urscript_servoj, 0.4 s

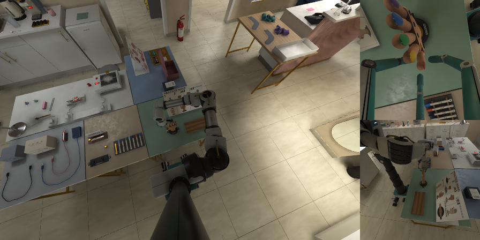R joints 83 26 -105 98 -103 75 125, 451 -20 168, 5 -4 -100, -64 76 -6, 42, tips 0 -28 199, 24 14 199, -23 14 199. Torso joints 513. Base. Camera 33 -26 1235, 37 -13 -92, -34 -94 0
servoj([1.4455, 0.4469, -1.8254, 1.7100, -1.7930, 1.3141, 2.1871])
rq_move(193)
set_thumb([0.000, -0.028, 0.199])
set_index([0.024, 0.014, 0.199])
set_middle([-0.023, 0.014, 0.199])
set_torso([0.513])
set_base([0.000, 0.000, 0.0000])

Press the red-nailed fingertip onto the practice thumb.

servoj([1.5653, 0.4767, -1.7490, 1.7821, -1.6728, 1.4271, 2.1891])
rq_move(156)
set_thumb([0.000, -0.041, 0.200])
set_index([0.035, 0.020, 0.199])
set_middle([-0.035, 0.020, 0.200])
set_torso([0.516])
